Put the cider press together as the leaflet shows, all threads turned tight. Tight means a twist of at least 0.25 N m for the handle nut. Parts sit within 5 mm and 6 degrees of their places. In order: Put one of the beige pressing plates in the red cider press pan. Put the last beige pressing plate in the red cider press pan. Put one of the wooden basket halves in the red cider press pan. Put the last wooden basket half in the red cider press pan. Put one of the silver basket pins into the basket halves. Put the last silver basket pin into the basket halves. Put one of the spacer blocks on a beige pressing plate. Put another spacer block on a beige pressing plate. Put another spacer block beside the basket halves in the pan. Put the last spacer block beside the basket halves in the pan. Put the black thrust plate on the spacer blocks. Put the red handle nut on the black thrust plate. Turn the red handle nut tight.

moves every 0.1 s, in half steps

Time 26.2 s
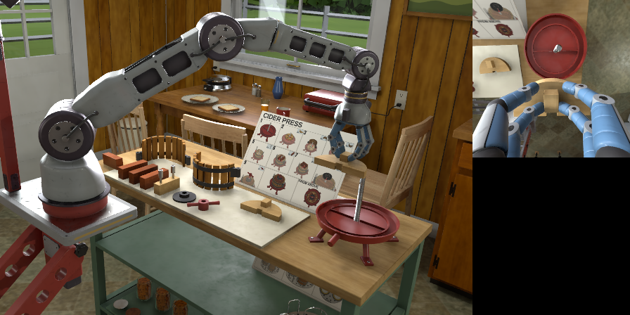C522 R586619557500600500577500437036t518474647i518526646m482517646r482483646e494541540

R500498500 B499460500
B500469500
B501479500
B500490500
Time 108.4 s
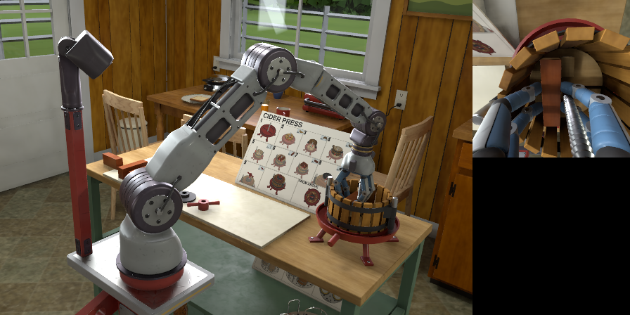C522 R598662574494600502578506437027t518479647i518522646m482522647r482479647e525557536

hold
Rt500499500i500501500m500501500
Rr500499500
R500494500t500498500i500502500m500502500r500498500
R500470500
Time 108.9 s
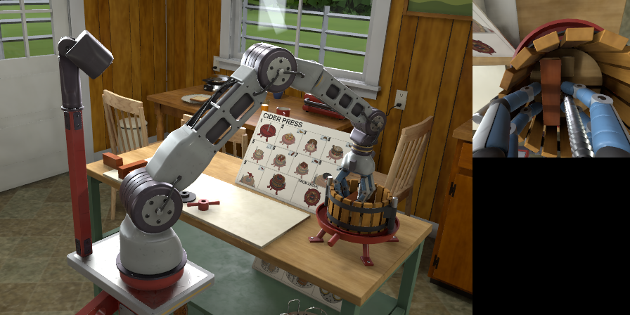C522 R598661574494600502578506437030t518477647i518524646m482523647r482477647e525557536

R500440500
R500404500i500499500
R497384501t500499500i500499500
R487384506i500499500
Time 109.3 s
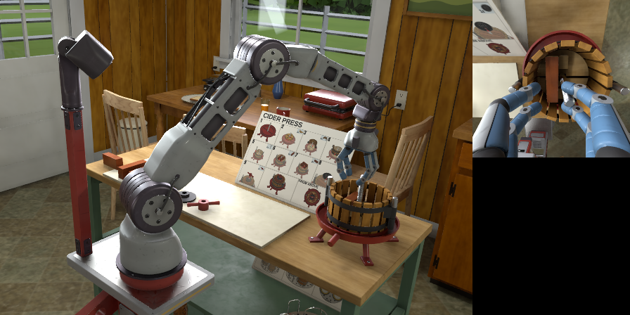C522 R598640575494600502577506437032t518476647i518524646m482525647r482476647e521552534

R471406515i500501500r500499500
R436438533
R404466550
R382488562500500500500
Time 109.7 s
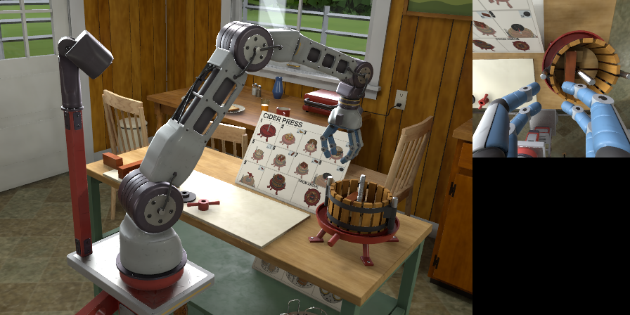C522 R586629581494600502578506437033t518475647i518525646m482525647r482475647e510545533

R376496563
R376500563500500500500
R376500563
R376500563500500500500
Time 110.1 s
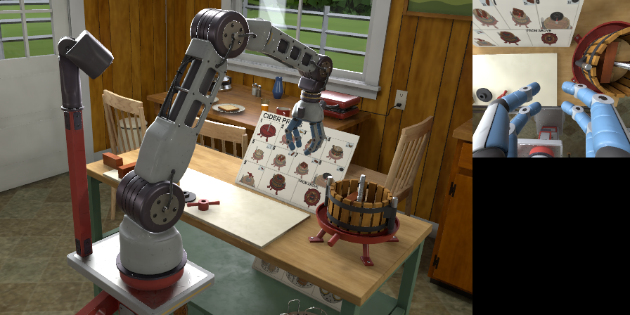C522 R561629594495600502578505437033t518475647i518525646m482525647r482475647e495538534

R376498563
R378500564500500500500
R376500563500500500500
R376500563
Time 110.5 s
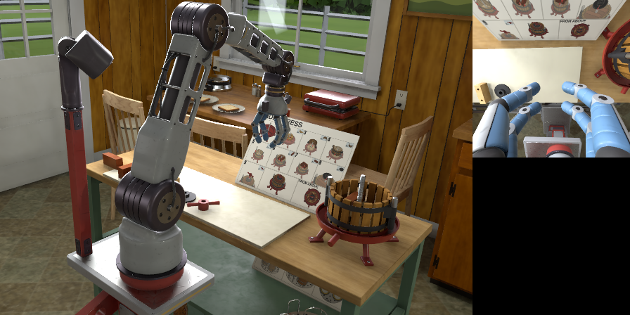C522 R532629610497600501578503437034t518475647i518525646m482525647r482475647e483535536

R376498563500500500500
R376500563
R376500563
R378502564
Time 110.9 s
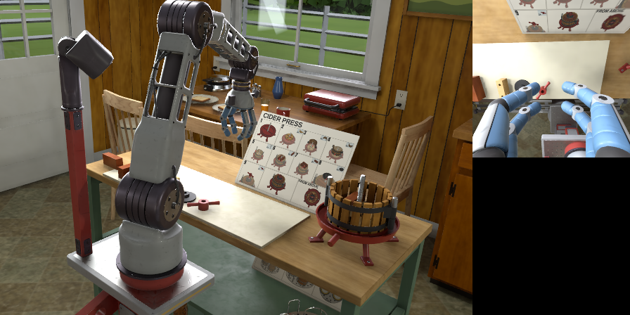C522 R507629623497600501578502437034t518475647i518525646m482525647r482475647e475534540

R381504564500500500500
R389516562
R406526558
R433530545
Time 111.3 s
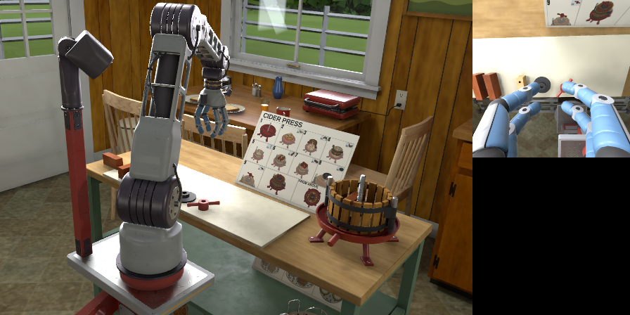C522 R486632636498600500578502437034t518475647i518525646m482525647r482475647e468537547

R460522529
R483512515
hold
R500502500
hold
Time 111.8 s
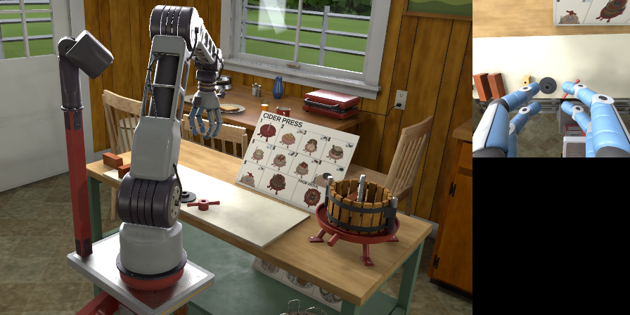C522 R482635638498600501578502437034t518475647i518525646m482525647r482475647e467538551

B500502500
B500510500
B500525500
B500540500
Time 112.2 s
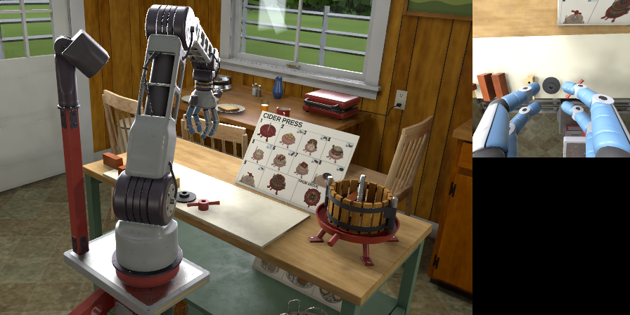C522 R478635642497600501578503437034t518475647i518525646m482525647r482475647e464538554

B500549500
B500548500
B500539500
B500523500
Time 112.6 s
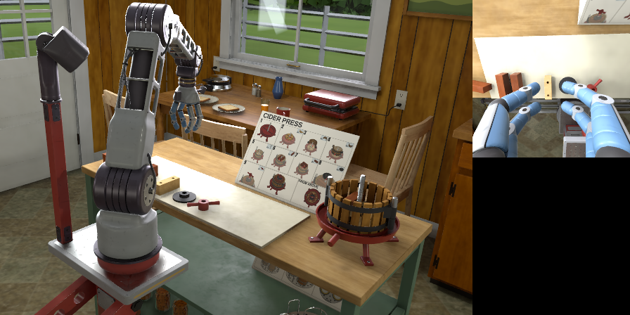C522 R463635654498600501578502437034t518475647i518525646m482525647r482475647e449538566

hold
hold
hold
hold
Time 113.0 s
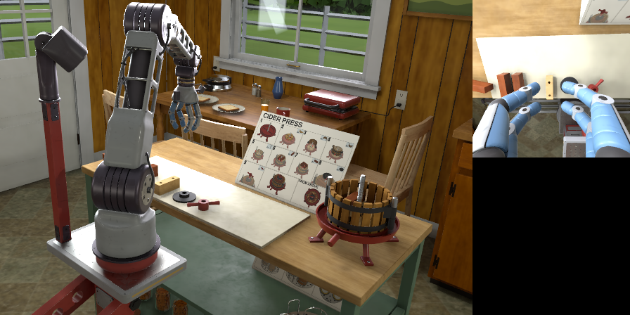C522 R463635654498600501578502437034t518475647i518525646m482525647r482475647e448538567

hold
hold
R475512513500496500500t500497500i500503500m500503500r500497500
R448526526500490500500t500496500i500504500m500504500r500496500
R415542543497472501500i500503500r500497500
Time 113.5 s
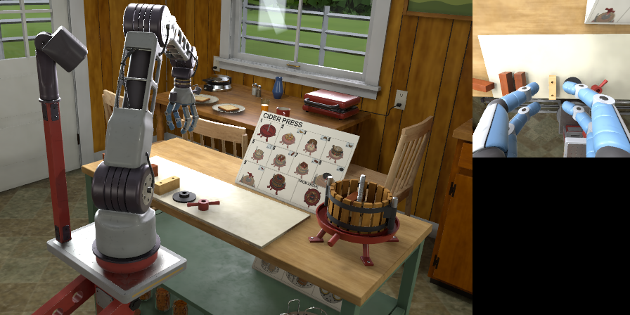C522 R458637657498600500580502440038t518473647i518527646m482527647r482473647e446540569

R398548551497452501500
R386556560496436500500
R384554559496430500500
R383556561496428500500
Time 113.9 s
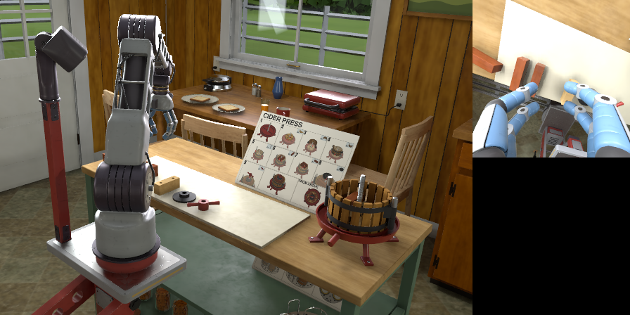C522 R436648668499600496597500476041t518471647i518528646m482528647r482472647e438549584

R384556559496428500500
R384558559497426498500
R384556559498426499500
R382556558498428499500
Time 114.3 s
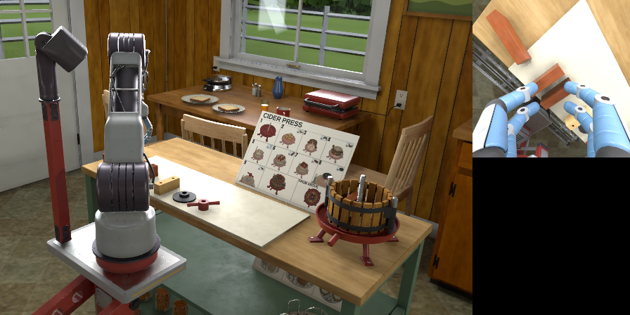C522 R415658679502600493597499522041t518471647i518528646m482529647r482472647e425563598

R387556558498432496500
R395558556499446497500
R409554553501464498500
R436544545500482500500
